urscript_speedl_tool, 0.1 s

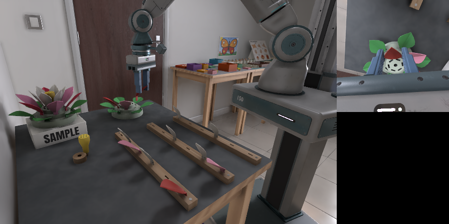R -92 183 692, 0 100 0, -49 0 -87, 34. Base. Camera 1080, 1 37 93, 100 -2 0

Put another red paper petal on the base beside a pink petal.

speedl(in_tool([-0.033, -0.006, 0.065, 0.03, -0.02, -0.12]), a=5)
rq_move(179)
set_base([0.000, 0.000, 0.00])
